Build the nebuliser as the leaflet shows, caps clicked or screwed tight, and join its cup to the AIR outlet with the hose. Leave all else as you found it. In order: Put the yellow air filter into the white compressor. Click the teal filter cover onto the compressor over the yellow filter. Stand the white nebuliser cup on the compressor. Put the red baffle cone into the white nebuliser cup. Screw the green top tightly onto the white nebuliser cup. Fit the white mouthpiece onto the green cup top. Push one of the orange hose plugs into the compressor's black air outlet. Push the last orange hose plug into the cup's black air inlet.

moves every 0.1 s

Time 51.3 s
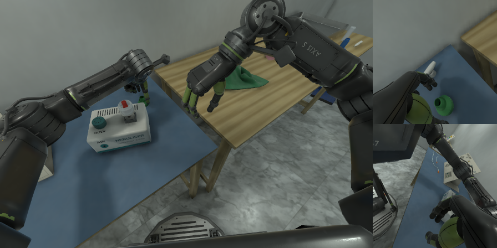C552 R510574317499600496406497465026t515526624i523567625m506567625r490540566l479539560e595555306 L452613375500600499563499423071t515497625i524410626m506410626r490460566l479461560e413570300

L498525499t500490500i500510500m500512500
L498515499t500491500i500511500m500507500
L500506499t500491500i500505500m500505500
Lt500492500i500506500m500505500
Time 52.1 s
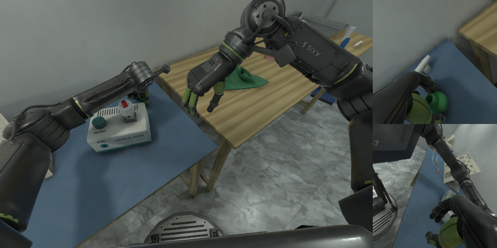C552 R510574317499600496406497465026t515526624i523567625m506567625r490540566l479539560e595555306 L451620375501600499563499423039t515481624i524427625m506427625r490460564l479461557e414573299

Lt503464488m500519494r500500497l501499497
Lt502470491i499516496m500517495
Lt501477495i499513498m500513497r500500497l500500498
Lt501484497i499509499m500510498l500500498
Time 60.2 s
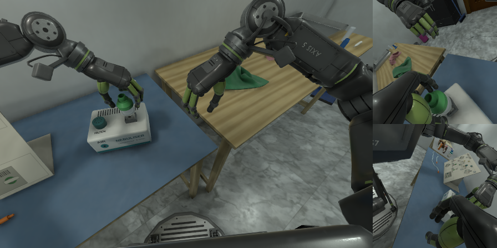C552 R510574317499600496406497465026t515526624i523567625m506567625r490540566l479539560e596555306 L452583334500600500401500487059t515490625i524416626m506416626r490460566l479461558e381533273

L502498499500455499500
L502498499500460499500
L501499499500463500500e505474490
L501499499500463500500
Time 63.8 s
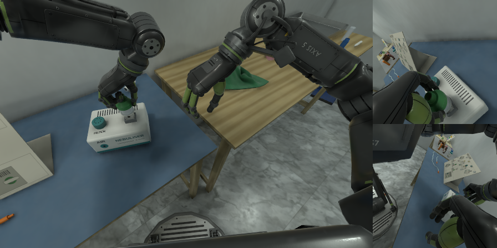C552 R510574317499600496406497465026t515526624i523567625m506567625r490540566l479539560e595555306 L452583334500600500600500509039t515478624i524424625m506425625r490460561l479460555e422507292

L499502500500551500500t501484497i499509499m500508499l500500498
L499502499500552500500t501489498i499507499m500506499r500499497l500499498
L499502499499551500500t501491498i499505499m500504499l500499498e463500480
L499502499499551500500t501492498
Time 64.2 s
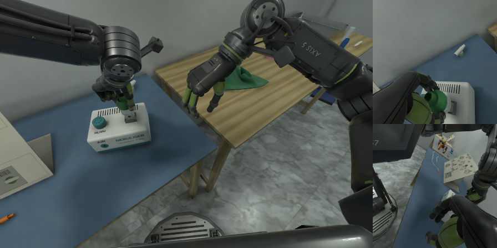C552 R510574318499600496406497465026t515526624i523567625m506567625r490540566l479539560e595555306 L452584334500600499573500432040t515480624i524424625m506425625r490459557l478459552e410505284

L500501499500552500500t501487498i499506499m500505499r500499499l500499499
L500501499500552499500t502478495i498510498m500509498r499498500e454517474
L500501499500552499500t503466490i498516497m500514496
L500501499500551500500t504463488i498518496m500517495r500499500e460524474
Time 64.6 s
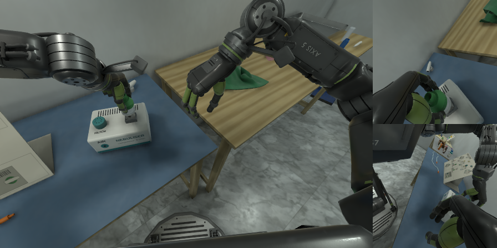C552 R510574318499600496406497465026t515526624i523567625m506567625r490540566l479539560e596555306 L452584334500600499515499401039t516480624i524425625m506425625r490457557l478458551e391512273

L500501499501547500500t503464488m500516495r500500499
L500501499500543499500t503467489i498517496m500515495
L501501500500540499500t502473492i498514497m500512497r500499499
L501501500501539500500t502477494i499512498m500510498e485531499
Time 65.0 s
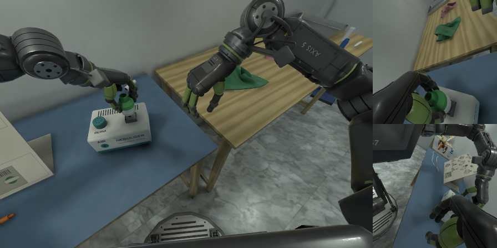C552 R510574318499600496406497465026t515526624i523567625m506567625r490540566l479539560e596555306 L452583334500600500446499416039t516480624i524425625m506426625r490457556l478458551e381521267

L501501500501538500500t501481496i499510499m501508499e487540505
L500501500500540499500t501483497i499508499m501507499e492544511
L500501500499543499500t500485497i499507499m501506498e500540517
L500502499499545500500t500488498i499506499m500504499
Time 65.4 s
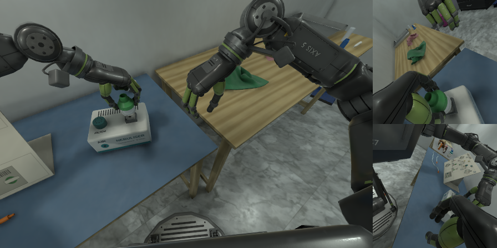C552 R510574318499600496406497465026t515526624i523567625m506567625r490540566l479539560e596555306 L452583335500600500408500461040t516480624i524425625m506425625r490457556l478458551e378537271

L501502498500548500500
L501501498500551500500t501484497i499508499m500506499
L501501499499552500500t501478495i498511498m500509498
L501501499499552500500t501476494m500510497
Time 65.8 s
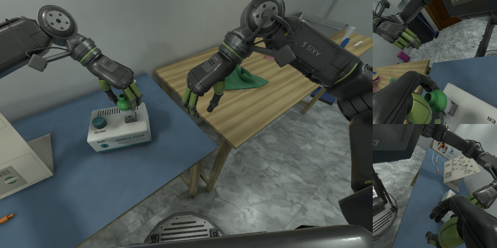C552 R510574317499600496406497465026t515526624i523567625m506567625r490540566l479539560e596555306 L452583334500600501403500525040t516480624i524425625m506425625r490457556l478458551e387543283

L501501498499552500500t501477494e536498532
L500501498499550500500t501478495
L500501498500543500500e532495523
L501501498500536500500
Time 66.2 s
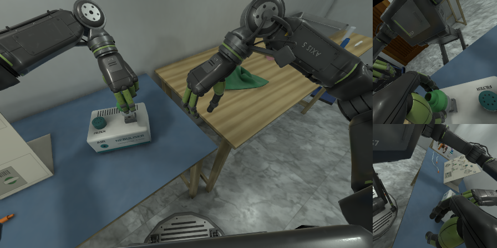C552 R510574317499600496406497465026t515526624i523567625m506567625r490540566l479539560e595555305 L452584334501600501447500585039t518480624i523425625m506426625r490457556l478458551e400542295

L500501498500529501500e522494513
L500501499499523501500t497477494e519490509
L500501499499517501500e514486504
L499501498500512500500t493476494i500512498
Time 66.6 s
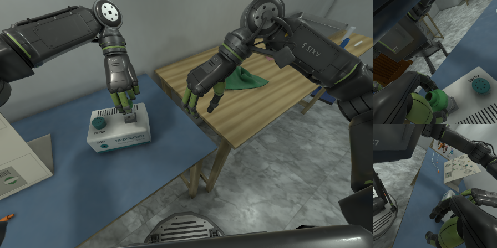C552 R510574317499600496406497465026t515526624i523567625m506567625r490540566l479539560e595555305 L453584334501600500473500596039t522480624i522424625m505427624r490457556l478458551e408538298

L498500498500507500500t491476494
Lt489476494i500513498
Lt488477494
Lt487478494i500512498m502507499
Lt493487497i500508499m501504499
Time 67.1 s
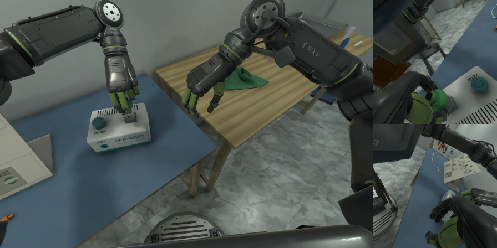C552 R510574317499600496406497465026t515526624i523567625m506567625r490540566l479539560e595555305 L452584334501600500477500597039t523480624i522424625m505427624r490457556l478458551e408537298

Lt499498500i500501500m500501500
L499499498t500502500i500498500m500498500
Lt500504500i500496500m500496500
L499492499t497508500i500492500m500492500r500501501l500501501
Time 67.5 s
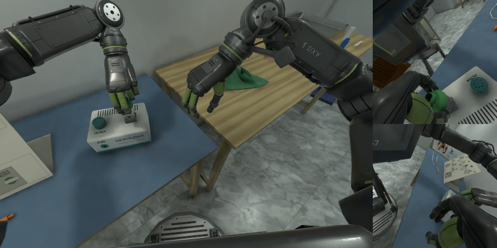C552 R510574317499600496406497465026t515526624i523567625m506567625r490540566l479539560e596555305 L452584334501600500478500598045t524483624i522421625m504424625r490457556l478458551e409537299

L499477498t494512500i501492500m501488500r500500503l500500503e504484498
L500467499500496501500t493508500i501495500m501492500r500501504l500501503e506473496
L500468500500485502500r500504505l501502506e502477494
L499474504500476502500t497500500m501500501r500502505e497487494
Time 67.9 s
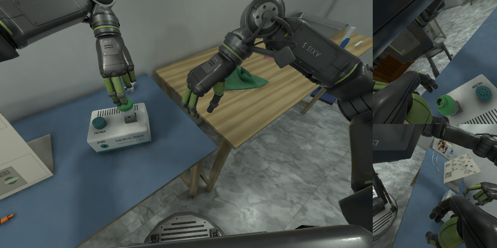C552 R510574317499600496406497465026t515526624i523567625m506567625r490540566l479539560e595555306 L452571334499600500464500593062t517492624i523415626m505415625r490460561l478461556e409529297

L496480509499471502500t498500500r500501504l500500503e496493495
L495484514499470501500r500499503l500500502e497495497
L494491518499469502500r500500502e498499499
L494496520498470502500r500500502e499501499
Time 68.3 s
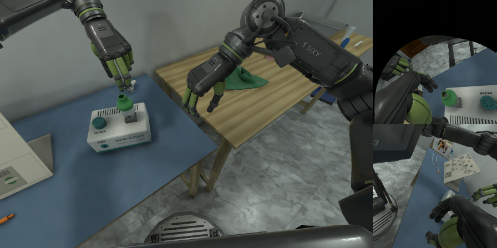C552 R510574317499600496406497465026t515526624i523567625m506567625r490540566l479539560e596555305 L450566341496600496427500568062t515492624i523415626m506415626r490460565l478461559e408527295

L494500520498470501500e498502500
L494503520499470501500e495504499
L493505520498470501500e494505497
L493506520498470501500e494505498
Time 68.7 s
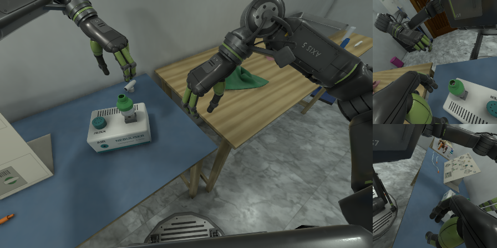C552 R510574317499600496406497465026t515526624i523567625m506567625r490540566l479539560e596555305 L447568350498600491404500530062t515492624i523415626m506415626r490460566l478461559e406528295

L493507519498470501500e491508498
L493508519498470501500
L494508519498470500500e489510495
L494509518498470500500e488510494
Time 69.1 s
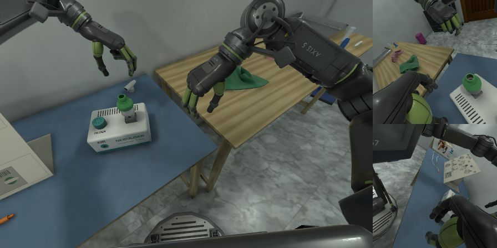C552 R510574317499600496406497465026t515526624i523567625m506567625r490540566l479539560e596555305 L445572359502599487401500485062t515492624i523415626m506415626r490460566l478461559e402531293

L494509518498470499500e489506494
L494509518499470499500
L494510517499470499500
L494510517498469499500
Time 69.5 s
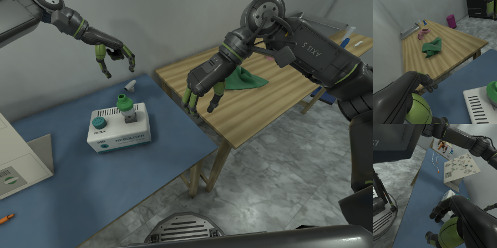C552 R510574317499600496406497465026t515526624i523567625m506567625r490540566l479539560e596555305 L442576366508599486415500448062t515492624i523415626m506415626r490460566l478461559e397533290

L494510517498469498500
L494510517499470498500e495495494
L494511516499470498500e497492494
L494512516499470498500e501490497
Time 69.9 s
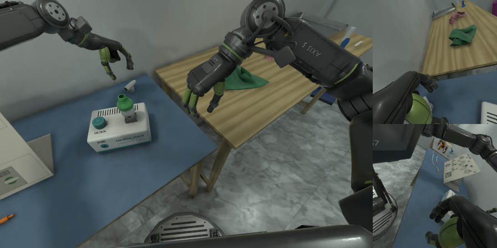C552 R510574317499600496406497465026t515526624i523567625m506567625r490540566l479539560e596555305 L440582375518598490451500413062t515492624i523415626m506415626r490460566l478461559e395531288

L494512516499470498500e504490499
L495512515499469498500e506491501
L495512515500469498500e506496503
L495512515501470498500e506501505
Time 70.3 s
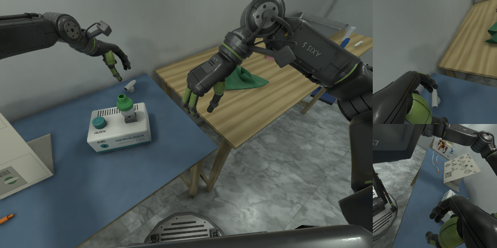C552 R510574317499600496406497465026t515526624i523567625m506567625r490540566l479539560e596555305 L437587382524597498494500400062t515492624i523415626m506415626r490460566l478461559e397527288

L495513515500470497500e508505508
L495513514500469497500e510507510
L495513514501468497500e512508512
L496514514502469498500e516509514
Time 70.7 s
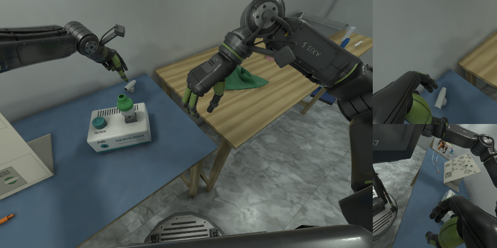C552 R510574317499600496406497465026t515526624i523567625m506567625r490540566l479539560e596555305 L435593388526596508533499406062t515492624i523415626m506415626r490460566l478461559e400530292

L496514514502469498500e519512516
L496515513502469498500e523511517
L496515512502469498500e528510518
L497516511502469498500e531514518
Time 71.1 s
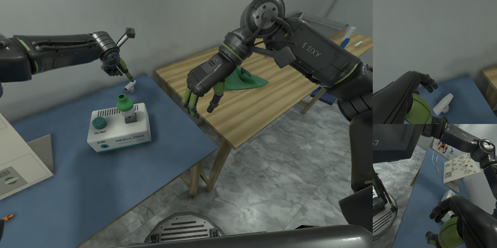C552 R510574317499600496406497465026t515526624i523567625m506567625r490540566l479539560e596555305 L433601396521595523575499434062t515492624i523415626m506415626r490460566l478461559e410534298

L498518509503469498500e530522517
L499515506503474499500e527523515
L499508502501486500500e517513508
L500501499
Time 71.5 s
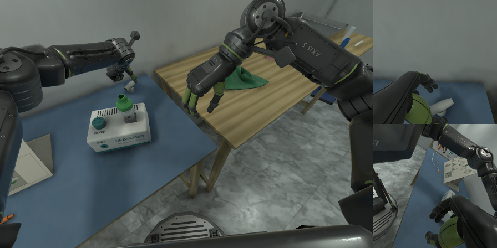C552 R510574317499600496406497465026t515526624i523567625m506567625r490540566l479539560e595555305 L432607398514594531591500459062t515492624i523415626m506415626r490460566l478461559e419542303

hold
hold
L498512498t500491500i500509500m500510500
L498524497t500488500i500511500m500512500
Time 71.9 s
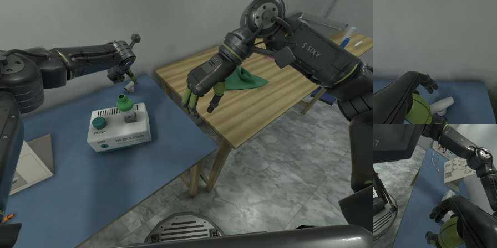C552 R510574317499600496406497465026t515526624i523567625m506567625r490540566l479539560e596555305 L432610398514594530591500459053t515488625i523419626m506420626r490460566l478461559e420542304

L498523497t500489500i500512500m500513500
L499513498t500490500i500512500m500513500
Lt500490500i500513500m500513500
L500500498t500490500i500511500m500506500
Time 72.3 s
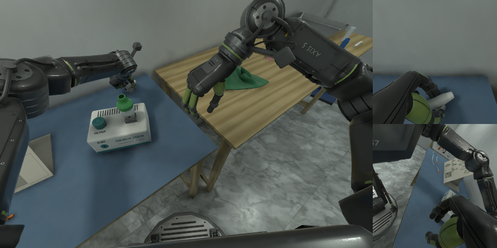C552 R510574317499600496406497465026t515526624i523567625m506567625r490540566l479539560e596555305 L432616398514594530591500459024t515475625i524435626m506437626r490460566l478461559e420546304

Lt500490500m500505500
L500499499t500495499i500504499m500505499
Lt502479492i498512495m500513494r500500498l501500499
Lt504465483i497520492m499520490r500500497l501500497
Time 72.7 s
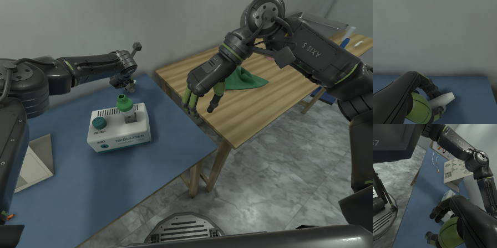C552 R510574317499600496406497465026t515526624i523567625m506567625r490540566l479539560e596555305 L432616398514594530591500459016t515471624i523439625m507440625r490460565l479461559e420546304

Li497518493m499518491
Lt504466485i497518493m498519491r500500497
Lt504468486r500500497l501500498
Lt503471488i497518493m499518491l501499498
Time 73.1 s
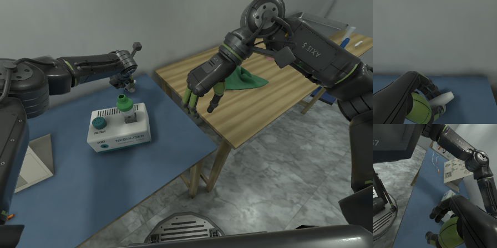C552 R510574317499600496406497465026t515526624i523567625m506567625r490540566l479539560e596555305 L432615398514594531591500459014t516470624i523439625m502441625r490460561l479461555e420546304

Lt503474490i498515495m503515493r500500497l500499498
Lt502477492i498514496m504513494l500500498
Lt501479493i498513496m502512495r500500497l500500498
Lt500483494i499511496m500511495l500499498
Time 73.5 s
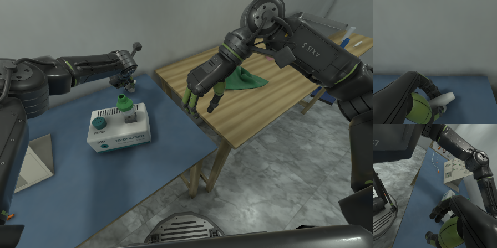C552 R510574317499600496406497465026t515526624i523567625m506567625r490540566l479539560e596555305 L432616398514594530591500459015t516470624i523439626m507440626r491460558l479460553e420546304

L500497498501501500500t499488496i499508497m499508496r500499498
L502485494501503500500t499491498i499506498m500506497l500499499
L503471488500506500500t500488497i499507498m500507497l500499499e485477492
L505462478500510500500t501480494i499510497m500510496r499499499e475468485
